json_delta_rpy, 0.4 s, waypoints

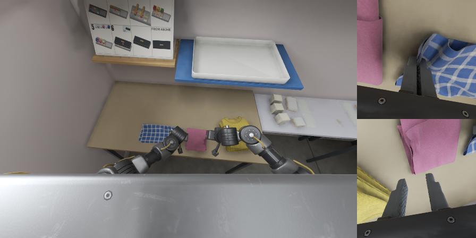R 422 -187 890, 38 14 -91, 10 98 19, 30. L 463 0 776, 33 0 -94, 10 99 4, 3. Base. Head 0 60. Camera 116 -1 1621, 50 0 -87, 0 -100 0

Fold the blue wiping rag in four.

{"right": {"position": {"x": 0.3, "y": 0.6, "z": 0.1}}, "left": {"position": {"x": -0.9, "y": 4.8, "z": -3.1}, "rotation": {"roll": 0.5, "pitch": 0.3, "yaw": 0.1}, "grip": 0.04}, "base": {"forward": 0.1, "left": 0.0, "turn_left": 0.0}}
